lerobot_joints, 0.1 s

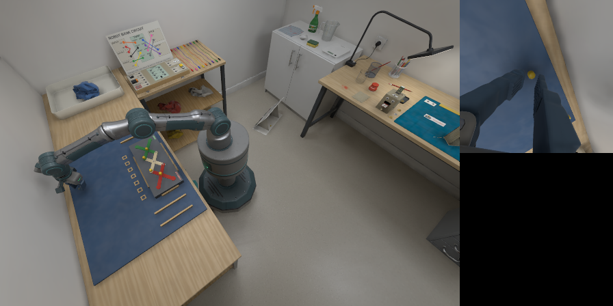R joints 7 57 43 -11 66 133, 819 -142 889, 21 -21 -96, 66 -69 30, 22. Torso joints 48. Base. Camera 406 668 1778, -31 -46 -83, -81 59 -2
{"j1.pos": 7.0, "j2.pos": 57.2, "j3.pos": 43.5, "j4.pos": -11.5, "j5.pos": 65.8, "j6.pos": 132.7, "grip.pos": 24, "t1.pos": 47.7, "forward.pos": 0.0, "left.pos": 0.0, "turn_left.pos": 0.0}

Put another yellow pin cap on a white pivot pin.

{"j1.pos": 7.2, "j2.pos": 57.8, "j3.pos": 44.3, "j4.pos": -11.6, "j5.pos": 64.4, "j6.pos": 132.8, "grip.pos": 24, "t1.pos": 47.6, "forward.pos": 0.1, "left.pos": 0.0, "turn_left.pos": 0.0}
